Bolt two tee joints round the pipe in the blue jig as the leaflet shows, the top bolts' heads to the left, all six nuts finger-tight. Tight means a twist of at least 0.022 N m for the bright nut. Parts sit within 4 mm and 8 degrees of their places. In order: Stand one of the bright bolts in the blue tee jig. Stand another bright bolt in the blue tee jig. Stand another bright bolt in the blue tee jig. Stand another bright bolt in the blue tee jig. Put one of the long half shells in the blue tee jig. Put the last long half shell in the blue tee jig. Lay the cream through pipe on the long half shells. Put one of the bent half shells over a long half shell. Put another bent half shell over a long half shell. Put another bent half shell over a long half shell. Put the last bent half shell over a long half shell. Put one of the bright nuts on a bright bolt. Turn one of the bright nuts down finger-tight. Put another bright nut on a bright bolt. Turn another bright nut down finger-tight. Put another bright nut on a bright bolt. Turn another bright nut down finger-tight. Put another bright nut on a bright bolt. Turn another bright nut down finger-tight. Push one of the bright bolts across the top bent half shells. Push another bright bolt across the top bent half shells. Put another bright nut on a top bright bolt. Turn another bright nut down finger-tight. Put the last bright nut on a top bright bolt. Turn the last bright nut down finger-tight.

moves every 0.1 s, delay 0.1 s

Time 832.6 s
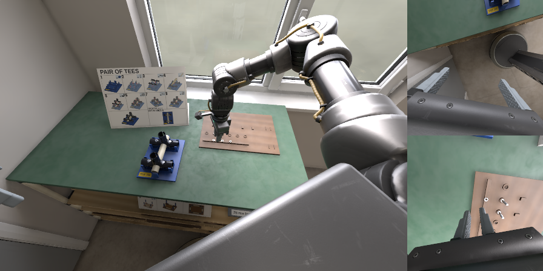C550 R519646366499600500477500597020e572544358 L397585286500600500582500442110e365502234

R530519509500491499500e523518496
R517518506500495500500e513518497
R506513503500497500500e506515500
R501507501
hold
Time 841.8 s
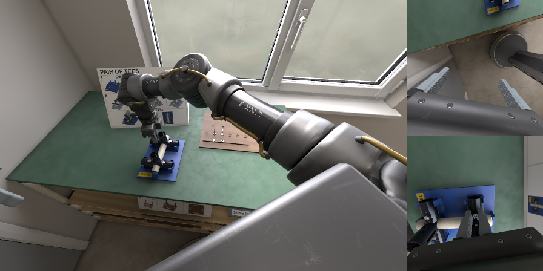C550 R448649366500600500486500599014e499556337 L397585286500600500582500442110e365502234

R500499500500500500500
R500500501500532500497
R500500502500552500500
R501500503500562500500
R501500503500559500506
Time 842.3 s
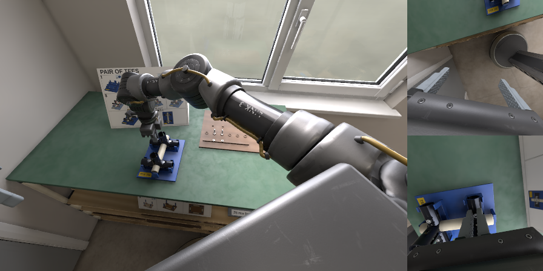C550 R448649366500600500517500599009e499557337 L397585286500600500582500442110e365502234

R501500501500532500500
R500500500500500500500
R500500498500468500500
R499500497500448500500
R500500497500438500500
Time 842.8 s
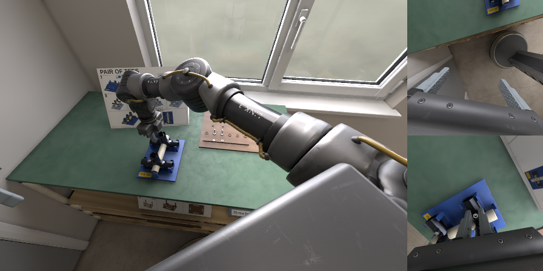C550 R448649366500600500529500596015e499559337 L397585286500600500582500442110e365502234

R500499497500441500494
R501499498500467500500
R500500500500499500500
R500500502500532500500
R500500502500552500500
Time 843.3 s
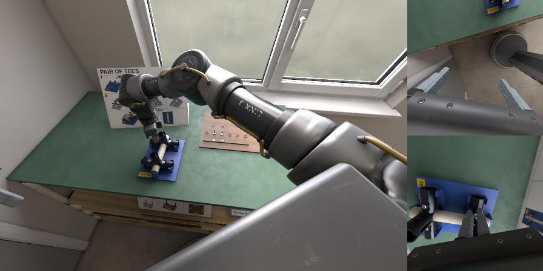C550 R448649366500600500477500597010e499554337 L397585286500600500582500442110e365502234

R501500503500562500500
R501500503500559500505
R501500501500533500500
R500500499500500500500
R500499499500468500500
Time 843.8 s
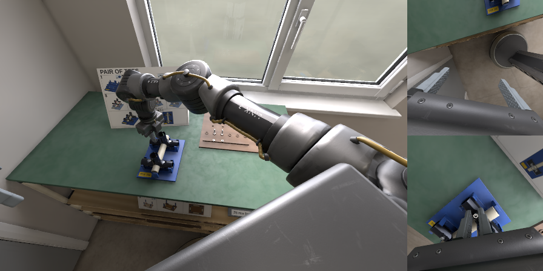C550 R448649366500600500554500584015e498560337 L397585286500600500582500442110e365502234

R499499498500448500500
R500500497500438500500
R500500497500441500494
R501500498500467500500
R500500500500500501500
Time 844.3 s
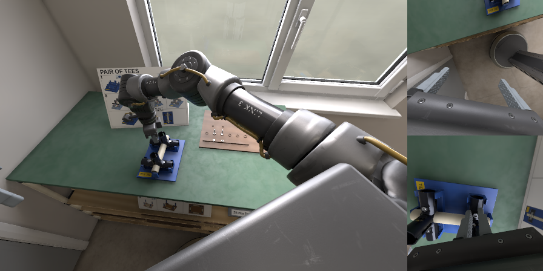C550 R448649366500600500470500595011e499555337 L397585286500600500582500442110e365502234

R500500502500532501500
R500500503500553500500
R501500503500562500500
R501500502500558500505
hold
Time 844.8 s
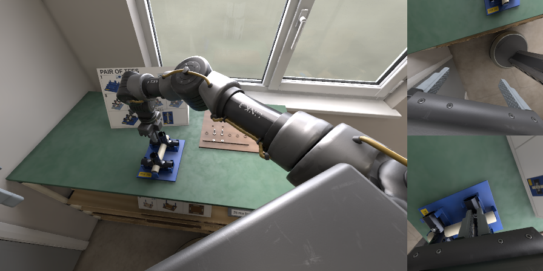C550 R448649366500600500538500593009e499558337 L397585286500600500582500442110e365502234

R501500500500501500500
R500499498500468500500
R499499497500448500500
R500500497500438500500
R500500497500441500494
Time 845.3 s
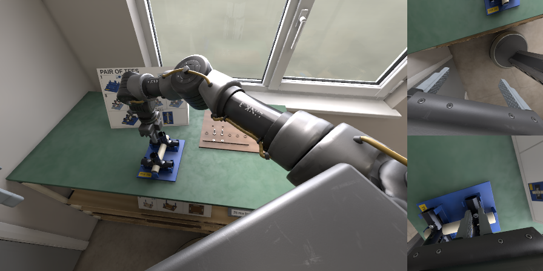C550 R448649366500600500508500600015e499557337 L397585286500600500582500442110e365502234

R501500498500467500500
R500499500500499500500
R500500502500532500500
R500500503500552500500
R501500503500562500500
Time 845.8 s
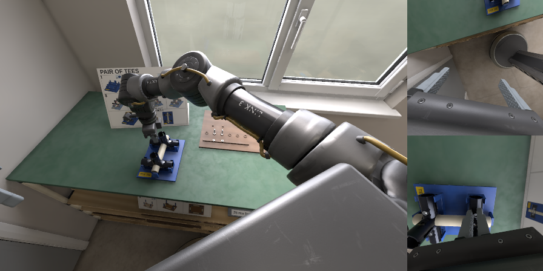C550 R448649366500600500485500599010e499555338 L397585286500600500582500442110e365502234

R501500502500559500505
hold
R500500500500501500500
R500500498500468500500
R499499497500448500500
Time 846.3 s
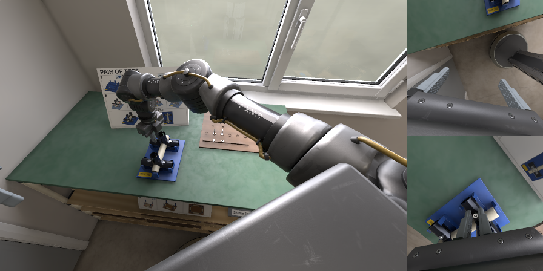C550 R448649367500600500547500588015e499560337 L397585286500600500582500442110e365502234

R500499497500437500500
R500499497500441500494
R501500498
R500500500500495500500
R500500501500507500500
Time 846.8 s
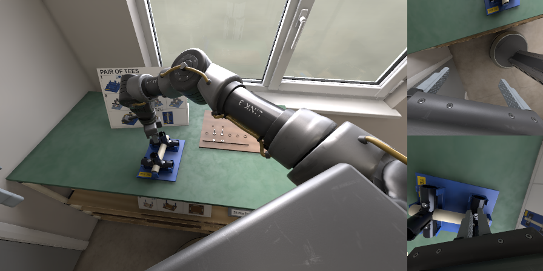C550 R448649365500600500468500595009e499554338 L397585286500600500582500442110e365502234

R500500500
hold
hold
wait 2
R500500501500525500500
R500500502500550500500
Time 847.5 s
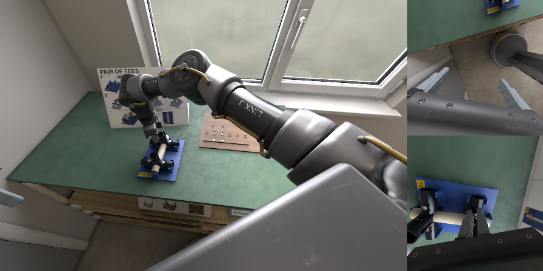C550 R448649365500600500474500597009e499554337 L397585286500600500582500442110e365502234

R500500503500563500500
R501501503500558500505
R501500501500532500500
R501500500500501500500
R500500499500468500500
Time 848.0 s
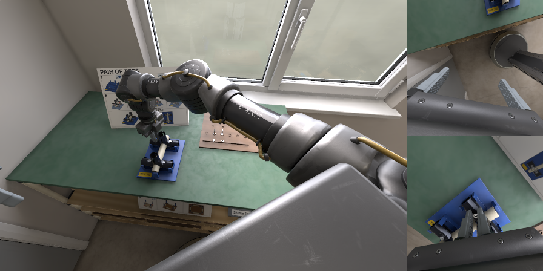C550 R448649367500600500554500584015e498560337 L397585286500600500582500442110e365502234

R499500498500448500500
R499500496500437500500e501490501
R500499497500441500495
R501500498
R501500500500500500500
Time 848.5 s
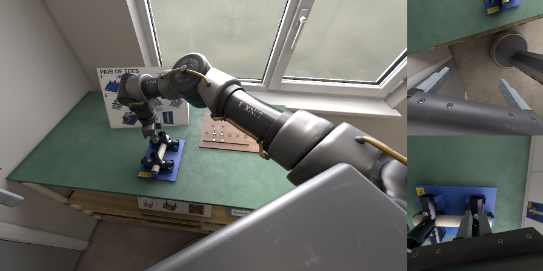C550 R448649365500600500477500597014e499556337 L397585286500600500582500442110e365502234

R500500501500532501500
R500500503500552500497
R501500503500562500500
R501500503500559500506
hold
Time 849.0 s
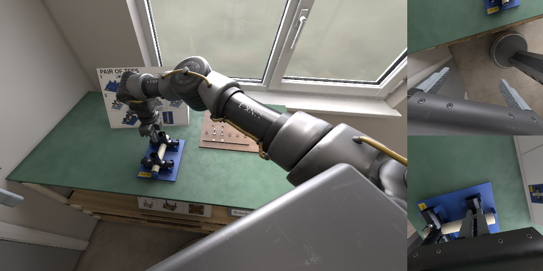C550 R448649366500600500527500596009e499559337 L397585286500600500582500442110e365502234

R500500500500502500500
R499500498500468500500
R499500497500447500500
R500500497500437500500
R501500497500441500494
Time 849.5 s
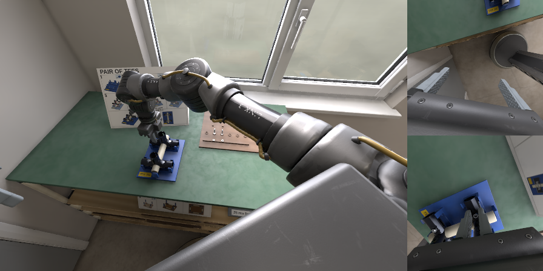C550 R448649366500600500519500598015e499558337 L397585286500600500582500442110e365502234

R501499498500467500500
R500499500500500500500
R500500502500532500497
R500500503500552500500
R500500503500563500500
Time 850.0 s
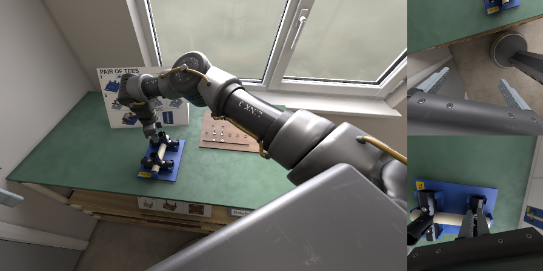C550 R448649366500600500477500597009e499556337 L397585286500600500582500442110e365502234

R501500502500559500506
hold
R501500500500501500500
R500499499500468500500
R499499498500447500500
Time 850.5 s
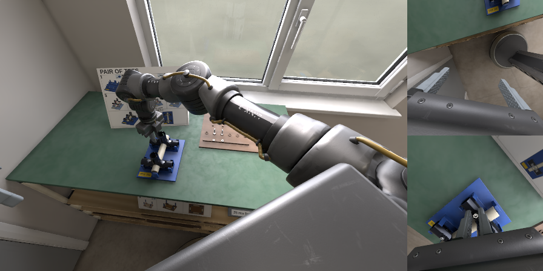C550 R448649366500600500554500584015e498560337 L397585286500600500582500442110e365502234

R499499497500438500500
R500500496500442500494
R501500498
R501500500500499501500
R500500502500532501500
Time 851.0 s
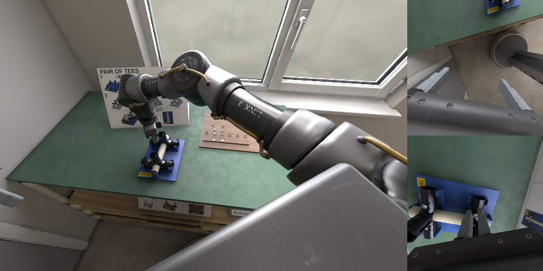C550 R448649365500600500468500595010e499555337 L397585286500600500582500442110e365502234

R500500503500553500500
R500500503500562500500
R501500502500559500505
R501500501500533500500
R501500500500501500500
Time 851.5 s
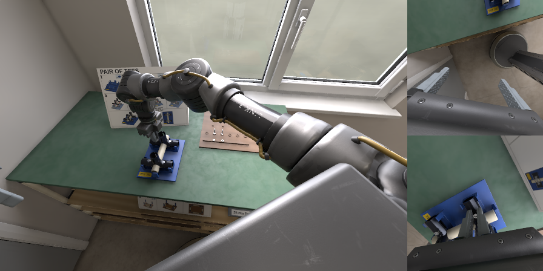C550 R448649366500600500546500589010e499560337 L397585286500600500582500442110e365502234

R500500498500468500500
R500499498500447500500
R499500497500438500500
R500500497500441500494
R501500498500467500500
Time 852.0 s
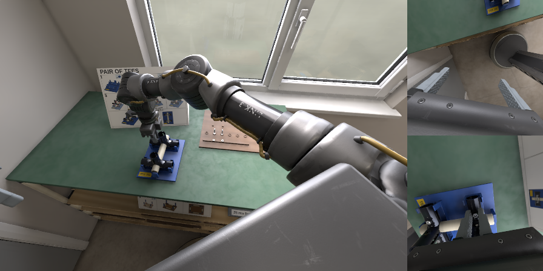C550 R448649366500600500497500600015e499557337 L397585286500600500582500442110e365502234

R500499500500499500500
R500500502500532500500
R500500502500553500500
R501499503500562500500
R501499502500559500505
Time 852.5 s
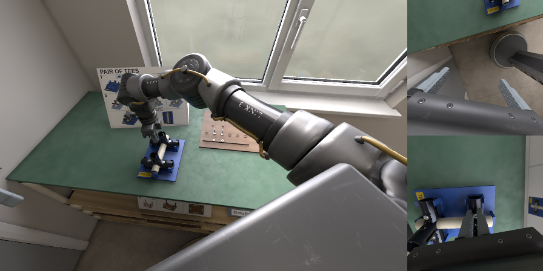C550 R448649366500600500506500600009e499557337 L397585286500600500582500442110e365502234

R501499501500533500500
R500500500500501500500
R500499499500468500500
R499499497500447500500
R500500497500438500500
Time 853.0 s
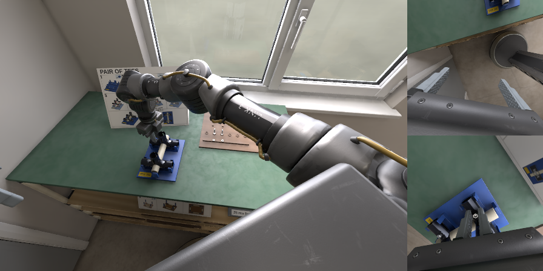C550 R448649366500600500539500592014e498559337 L397585286500600500582500442110e365502234

R500501497500441500495
R501500498500467500500
R500499500500499500500
R500500502500532500497
R500500502500552500500
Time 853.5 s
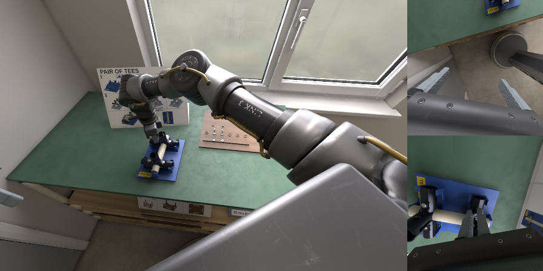C550 R448649365500600500472500596010e499555337 L397585286500600500582500442110e365502234

R500500503500562500500
R501500503500559500506
R501500501500533500500
R500499500500501500500
R500499498500468500500
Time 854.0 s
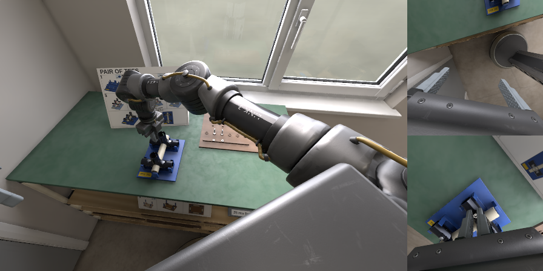C550 R448649367500600500554500584015e498560336 L397585286500600500582500442110e365502234

R499499498501448500500
R500500497500438501500
R500500497500441500494
hold
R500500499500499500500
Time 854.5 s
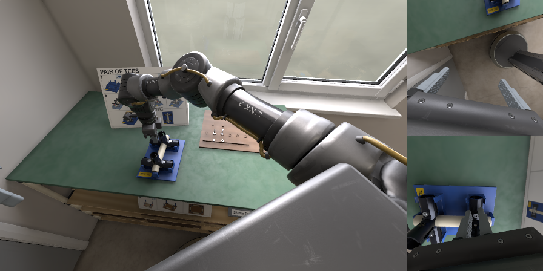C550 R448649366500600500478500597011e499555337 L397585286500600500582500442110e365502234

R500500501500532501500
R500500503500553500500
R501500503500562500500
R501500502500559500505
hold
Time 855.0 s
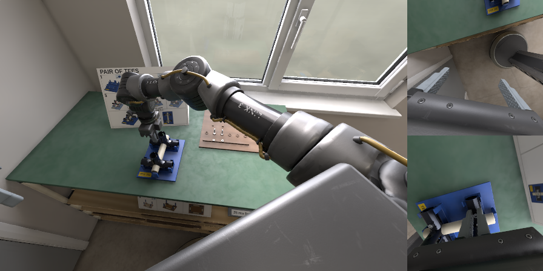C550 R448649366500600500528500596010e498558337 L397585286500600500582500442110e365502234

R500500500500501500500
R500500499500468500500
R499499498500451500500
R500499498500462500500
hold
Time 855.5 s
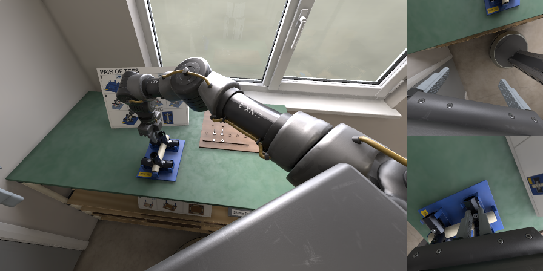C550 R448649366500600500521500598015e499558337 L397585286500600500582500442110e365502234

hold
hold
R500500499500475500500
R501501498500456500494
hold
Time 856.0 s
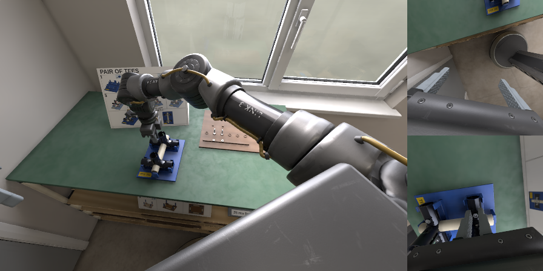C550 R448649366500600500496500600015e499556337 L397585286500600500582500442110e365502234

R500500499499500500500
R500500501500532500500
R500500502500552500500
R501500503500563500500
R501500503500559500505
